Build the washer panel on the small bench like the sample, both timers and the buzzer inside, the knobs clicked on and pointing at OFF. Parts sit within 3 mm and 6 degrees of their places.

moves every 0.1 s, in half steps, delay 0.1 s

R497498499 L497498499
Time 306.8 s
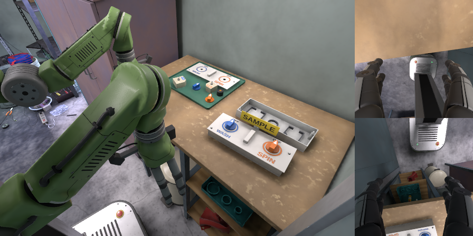C544 R485604308500600500445500584126t518426647i518574647m482574647r482426647e428568264 L457604390500600500555500416126t518574647i518426647m482426647r482574647e392567357

R504498500500496500500t500506500i500494500m500494500r500506500
R516498502500490500500t500512500i500489500m500489500r500511500
R537498505500478500500t500511500i500489500m500489500r500511500
R561498508500464500500t500509499i500490499m500490499r500510499
R582498511502450499500t500506500i500489500m500489500r500511500 L500500500
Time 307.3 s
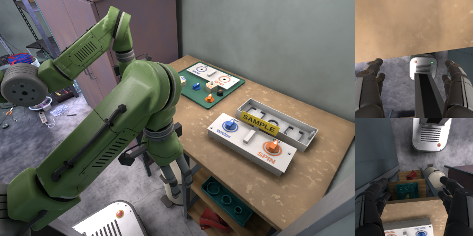C544 R493603309499600500433500574105t518440647i518560647m482560647r482440647e434568269 L457604390500600500555500416126t518574647i518426647m482426647r482574647e392566357

R599496515501440497500t500505500i500489500m500489500r500511500e577498544
R606494516501436497500t500505500i500488500m500488500r500512500e586496545
R608494515501434497500t500507500i500489500m500489500r500511500e589488541
R610494514501434497500t500508500i500489500m500489500r500511500e590480539
R608494515501434497500t500508500i500488500m500488500r500512500e588476535
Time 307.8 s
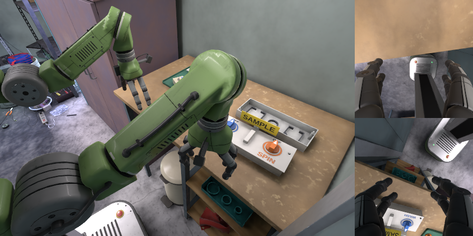C544 R521603314499600500403499524077t518450647i518543647m482543647r482457647e457564280 L457604390500600500555500416126t518574647i518426647m482426647r482574647e392567357

R599494515501438497500t500509500i500495500m500495500r500505500e581474529
R587496513503446497500t500509500i500495500m500495500r500505500e570476523
R566496510503460497500t500509500
R542496505500474496500t500505499i500489498m500489498r500511498
R521498502500486496500t500520495i500468490m500468490r500532490
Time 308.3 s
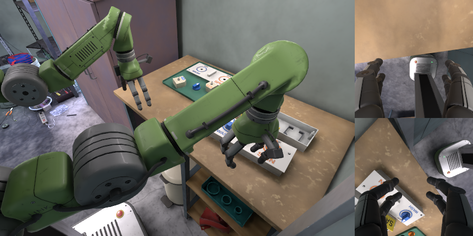C544 R542602317499600500402499481054t518463647i518533646m482533646r482467646e474558286 L457604390500600500555500416126t518574647i518426647m482426647r482574647e392567357

R505498502501494497500t500503500i500497500m500497500r500503500
Rt500497501i500512502m500512502r500489502
Ri500518504m500518504r500482504
hold
hold
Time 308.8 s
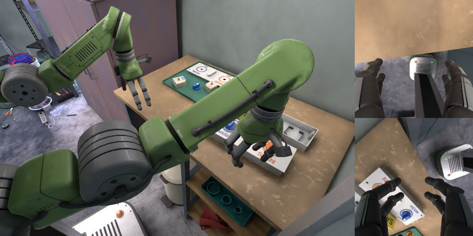C544 R543602317500600500402500479052t518466646i518533646m482533646r482467646e475558286 L457604390500600500555500416126t518574647i518426647m482426647r482574647e392566357

hold
R495498498
hold
hold
hold
hold
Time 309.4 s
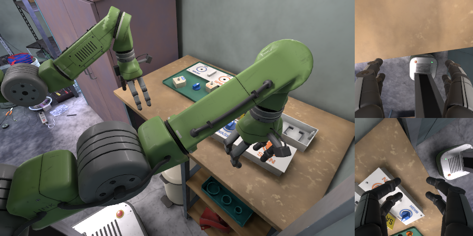C544 R543602317500600500402500479053t518466646i518534646m482534646r482466646e474558286 L457604390500600500555500416126t518574647i518426647m482426647r482574647e392566357

B501500505
B502499513
B503498523
B503497532
B505496540
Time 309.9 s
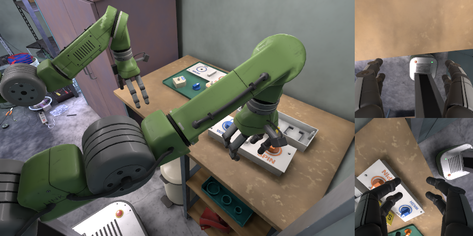C544 R543602326500600500404500473053t518466646i518534646m482534646r482466646e476558292 L452604394500600500560500420126t518574647i518426647m482426647r482574647e390566357

B506496548
B507496555
B508495562
B509494567
B509494573
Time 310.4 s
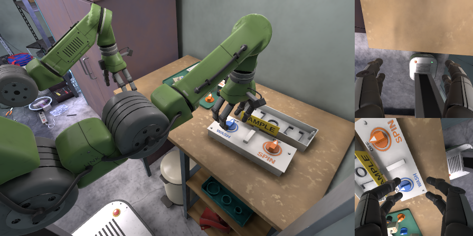C544 R538602359500600500412500453053t518466646i518534646m482534646r482466646e480558310 L435604406500600500575500434126t518574647i518426647m482426647r482574647e382566356

B509494576
B510494579
B511494582
B511493584
B510493583
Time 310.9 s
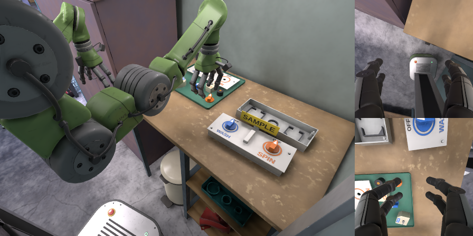C544 R520602401500600500430500429053t518466646i518534646m482534646r482466646e479558338 L407604415500600500591500460126t518574647i518426647m482426647r482574647e371566352

B510494581
B510494580
B510494577
B509494573
B509494568
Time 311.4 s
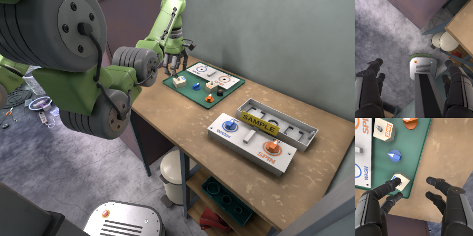C544 R490602435500600500453500411053t518466646i518534646m482534646r482466646e470558363 L379604416500600500599500488126t518574647i518426647m482426647r482574647e362566345

B508495562
B507495556
B506496549
B505496541
B504498532
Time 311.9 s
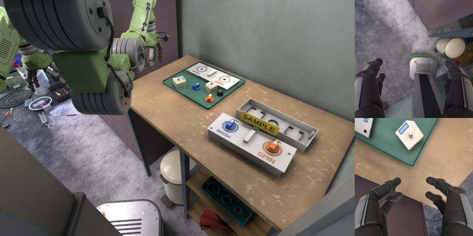C544 R465602453500600500472500404053t518466646i518534646m482534646r482466646e460558378 L360604412500600500600500508126t518574647i518426647m482426647r482574647e358566339

B503498524
B502499515
hold
hold
hold
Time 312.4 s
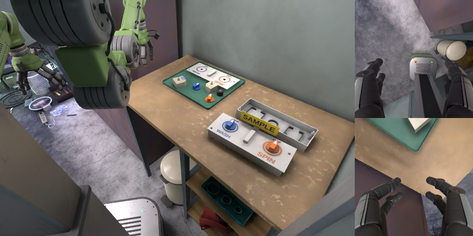C544 R459602456500600500477500403053t518466646i518534646m482534646r482466646e456558381 L355604410500600500599500513126t518574647i518426647m482426647r482574647e357566337

hold
hold
hold
R510500493500496500500t500495500i500505500m500505500r500495500
R524502489500490500500
R546506481500482500500
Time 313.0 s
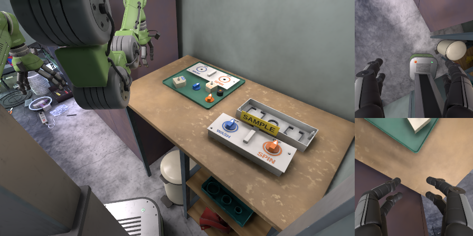C544 R460602456500600500479500402058t518463646i518536646m482536646r482464646e457558380 L355604410500600500599500513126t518574647i518426647m482426647r482574647e357566338

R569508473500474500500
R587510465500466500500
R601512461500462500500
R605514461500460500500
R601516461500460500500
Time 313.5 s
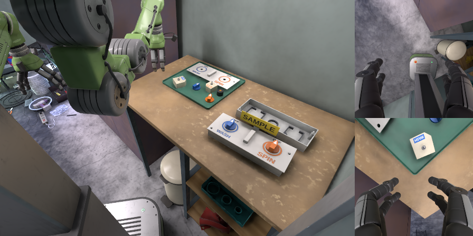C544 R482605448499600500507500400062t518461646i518539646m482539646r482461646e466558374 L355604410500600500599500513126t518574647i518426647m482426647r482574647e357566338

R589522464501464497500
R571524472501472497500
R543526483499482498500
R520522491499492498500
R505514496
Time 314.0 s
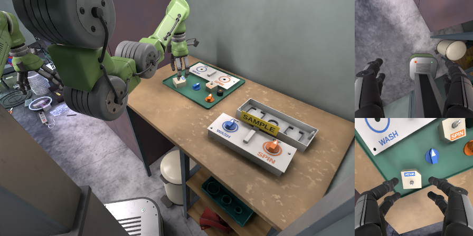C544 R501612441500600500532500405062t518461646i518539646m482539646r482461646e471560371 L355604410500600500599500513126t518574647i518426647m482426647r482574647e357566338

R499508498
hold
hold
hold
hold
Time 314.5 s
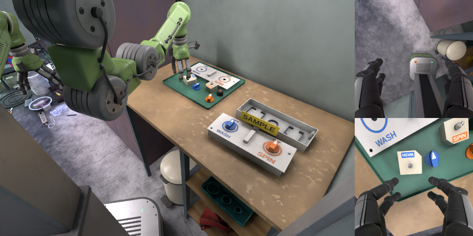C544 R501614441500600500533500405062t518461646i518539646m482539646r482461646e471560371 L355604410500600500599500513126t518574647i518426647m482426647r482574647e357566338

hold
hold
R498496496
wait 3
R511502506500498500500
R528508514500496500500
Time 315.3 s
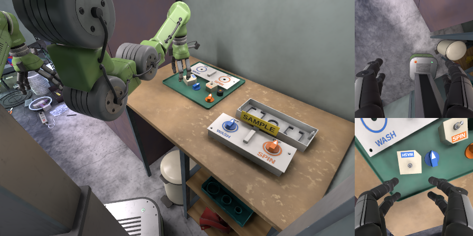C544 R502614441500600500533500406062t518461646i518539646m482539646r482461646e471560371 L355604410500600500599500513126t518574647i518426647m482426647r482574647e357566338

R545516522501496502500
R553522525503494501500
R536528517502496499500
R513530505t500503500i500497500m500497500r500503500
R501520497t500505500i500495500m500495500r500505500
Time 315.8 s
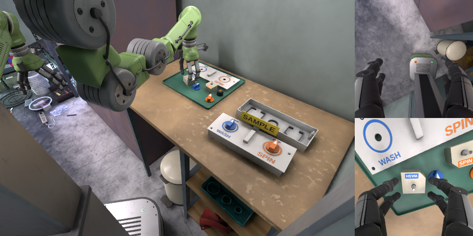C544 R511621446499600500536500407061t518461646i518538646m482538646r482462646e477561377 L355604411500600500599500513126t518574647i518426647m482426647r482574647e357566338

R498508496r500505500
Rt500505500i500495500m500495500r500505500
Rt500500501i500499500m500499500r500500501
Rt500508499i500488498m500488498r500512498
Rt500517495i500475493m500475493r500525493
Rt500524493i500466489m500466489r500535488
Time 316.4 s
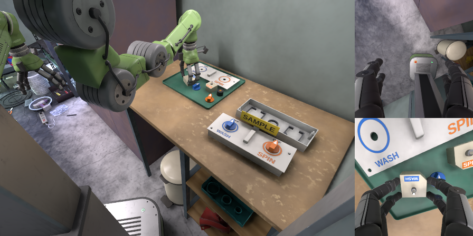C544 R511622446500600500536500407052t518466647i518534646m482534646r482466647e477562377 L355604410500600500599500513126t518574647i518426647m482426647r482574647e357566338

Rr500533489
R499496498
R499484498
R500468496500502500500
R511446486500514500500
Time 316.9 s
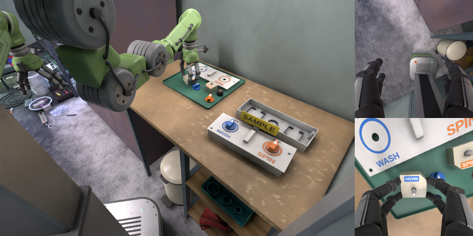C544 R512619446500600500536500407050t518467646i518533646m482533646r482467646e477561377 L355604410500600500599500513126t518574647i518426647m482426647r482574647e357566338

R523430472500530500500
R538440457500550500500
R548460446500564500500
R555476442500570500500
R557486441498572501500
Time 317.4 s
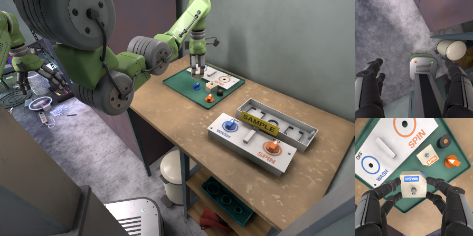C544 R522606435500600501490501401050t518467646i518533646m482533646r482467646e480558372 L355604410500600500599500513126t518574647i518426647m482426647r482574647e357566338

R557492441498572501500
R555492442498570501500e519502478
R554492440500570500500e519500478
R554490440499570498500
R553490441497572499500
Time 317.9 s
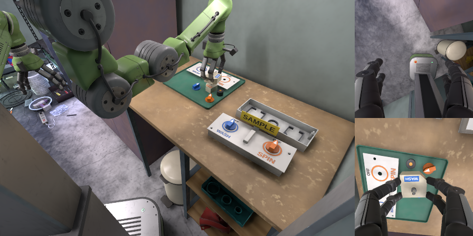C544 R538605420500600501430500429050t518467646i518533646m482533646r482467646e485559366 L355604410500600500599500513126t518574647i518426647m482426647r482574647e357566338

R553490441498572501500
R554492440500570500500
R557492441500570500500
R555490442500570500500
R554490440499570498500
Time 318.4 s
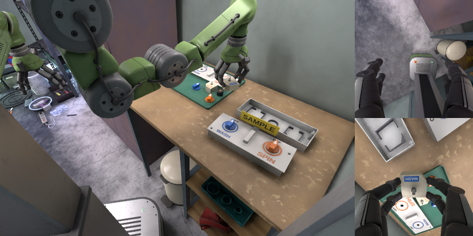C544 R553603405499600501401499487050t518467646i518533646m482533646r482467646e493560361 L355604410500600500599500513126t518574647i518426647m482426647r482574647e357566338

R554490440499570498500
R553490441500570500500
R553492441500570500500
R553496443498570501500
R549508447498564501500
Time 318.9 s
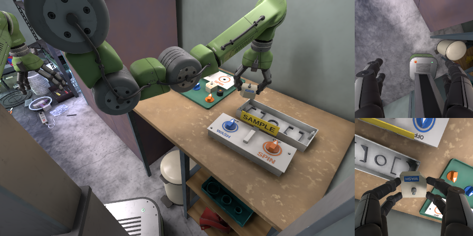C544 R568602389499600500414499551050t518467646i518533646m482533646r482467646e502561357 L355604410500600500599500513126t518574647i518426647m482426647r482574647e357566338

R541518455499554498500
R524524471499534498500
R509524487499514498500
R499520494
R497514497502500499500
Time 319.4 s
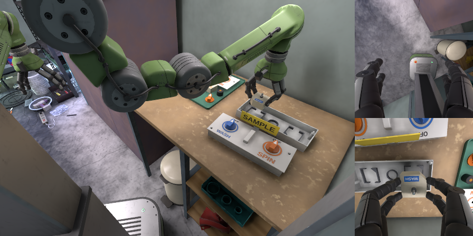C544 R575608383500600500431500573050t518467646i518533646m482533646r482467646e505565355 L355604410500600500599500513126t518574647i518426647m482426647r482574647e357566338

R497508497
R499502498
hold
R497498499
hold
hold
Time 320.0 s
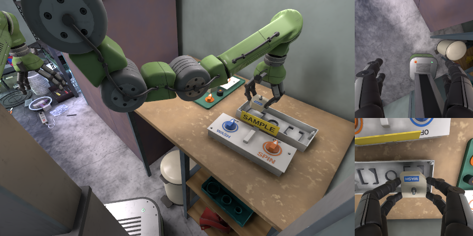C544 R575610383500600501431499572050t518467646i518533646m482533646r482467646e505566355 L355604410500600500599500513126t518574647i518426647m482426647r482574647e357566338

R497512497
R497526497
R497534497
R499534498500502500500
R499526498
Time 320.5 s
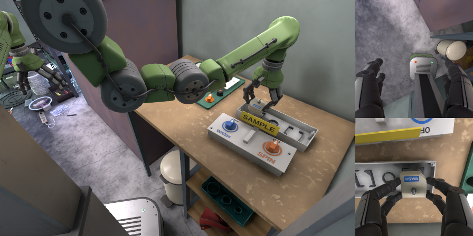C544 R574616383500600500431499573050t518467646i518533646m482533646r482467646e504570355 L355604410500600500599500513126t518574647i518426647m482426647r482574647e357566338

R497514499
R497510497
R497510497
R498510496
R499510498
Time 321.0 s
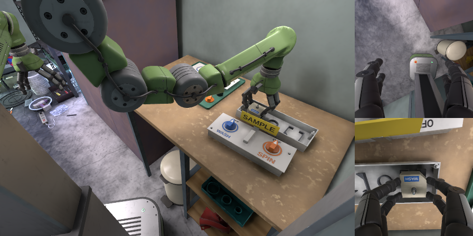C544 R574620383500600500432499573050t518467646i518533646m482533646r482467646e504572354 L355604410500600500599500513126t518574647i518426647m482426647r482574647e357566338

hold
hold
hold
hold
R497498497t500512497i500483496m500483496r500517496
Rt500501500i500499500m500499500r500501500
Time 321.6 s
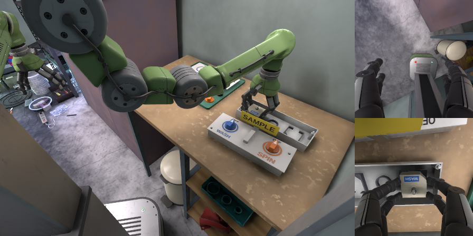C544 R574622383500600500432499573050t518467646i518533646m482533646r482467646e504572354 L355604410500600500599500513126t518574647i518426647m482426647r482574647e357566338

Rt500499500i500501500m500501500r500499500
R499498498t500499500i500501500m500501500r500499500
Rt500499500i500501500m500501500r500499500
hold
R497492499
R497478499500498500500
R488460508500488500500
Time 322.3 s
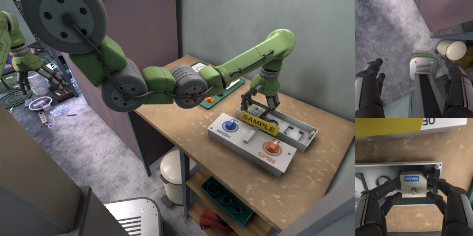C544 R574621383500600500432499573056t518464646i518536646m482536646r482464646e504571355 L355604410500600500599500513126t518574647i518426647m482426647r482574647e357566338

R476440524500474500500
R459440545500458500500t500502500i500497500m500497500r500503500
R443458563500440500500t500508499i500488498m500488498r500512498
R436476573500430500500t500503500i500495500m500495500r500505500
R435486575500428500500t500498501i500503501m500503501r500497501
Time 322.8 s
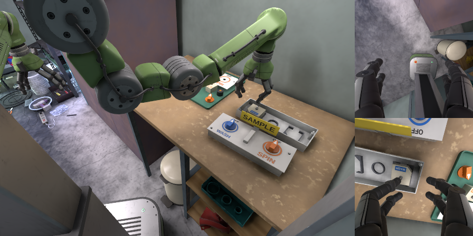C544 R564609394500600500410500543044t518469646i518529645m482529645r482471646e498566359 L355604410500600500599500513126t518574647i518426647m482426647r482574647e357566338

R433490576500428500500t500496501i500506501
R434492573500428500500
R434492573501428502500
R433494574501428502500
R437500570502434499500e475484527 Le500502500
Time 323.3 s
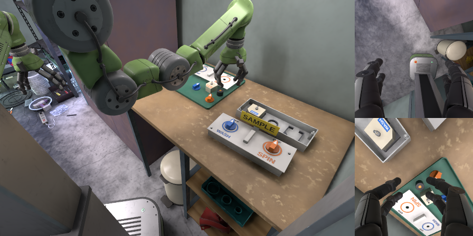C544 R547607415500600499403500477052t518466647i518534647m482534647r482466647e490563367 L355604410500600500599500513126t518574647i518426647m482426647r482574647e357566338

R443510563502440499500
R459520545501456502500
R478526523501474502500
R490522507
R497514499502498499500
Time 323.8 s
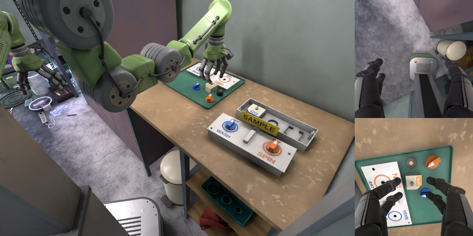C544 R536611428500600499421500439053t518466647i518534647m482534647r482466647e486563371 L355604411500600500599500513126t518574647i518426647m482426647r482574647e357567338

R498504496
hold
hold
hold
R499514498
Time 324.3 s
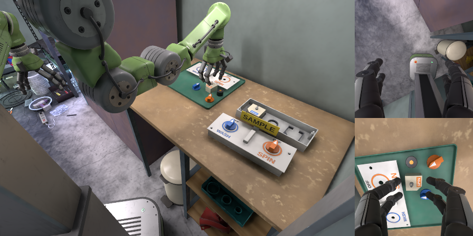C544 R536613428500600500421500439053t518466647i518534647m482534647r482466647e486564371 L355604410500600500599500513126t518574647i518426647m482426647r482574647e357567338

R499530498
R499536498
R499534498t500503500i500497500m500497500r500503500
R499522498t500506500i500495500m500495500r500506500
R497510497i500495500m500495500
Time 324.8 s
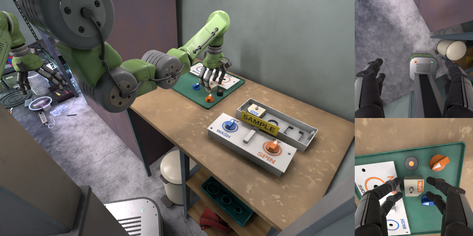C544 R536621428500600500421500439050t518467647i518533647m482533647r482467647e486568370 L355604410500600500599500513126t518574647i518426647m482426647r482574647e357567338

Rt500506500i500495500m500494500r500506500
Rt500501500i500499500m500494500r500506500
Rm500494500r500501500
Rt500510497i500487497m500488496r500512496
R499496498t500519494i500475492m500477492r500524491
